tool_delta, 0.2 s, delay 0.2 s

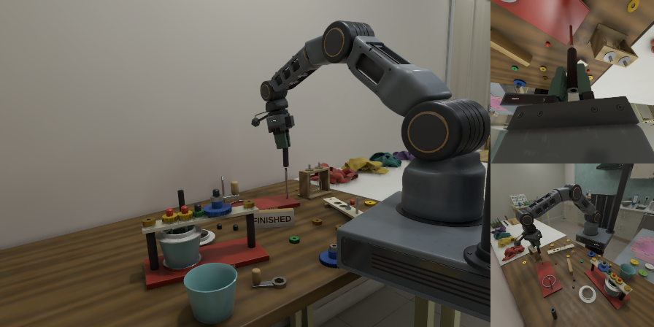R 124 153 1084, 13 99 -6, 45 0 89, 19. Base. Camera 365, -1 19 98, 100 6 0

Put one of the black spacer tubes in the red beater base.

R502500509500500500494 B500500500
